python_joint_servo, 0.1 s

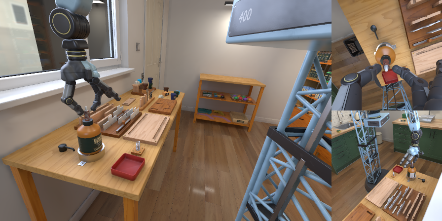R joints 40 54 8 107 -26 22 120, 569 -344 221, -4 -3 -100, -64 -77 4, 28, tips 0 -26 176, 30 124 157, 0 25 178, -30 124 157. Torso joints 817. Camera 319 220 454, -9 -92 -38, -100 7 7
arm.servo_j([0.692, 0.939, 0.147, 1.876, -0.449, 0.379, 2.086])
arm.gripper.move(0.028)
arm.move_thumb(0.000, -0.026, 0.176)
arm.move_index(0.030, 0.124, 0.157)
arm.move_middle(0.000, 0.025, 0.178)
arm.move_ring(-0.030, 0.124, 0.157)
torso.move(0.817)

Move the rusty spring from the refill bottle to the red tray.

arm.servo_j([0.681, 0.964, 0.133, 1.867, -0.448, 0.359, 2.088])
arm.gripper.move(0.020)
arm.move_thumb(0.000, -0.021, 0.176)
arm.move_index(0.030, 0.124, 0.158)
arm.move_middle(0.000, 0.021, 0.178)
arm.move_ring(-0.030, 0.124, 0.158)
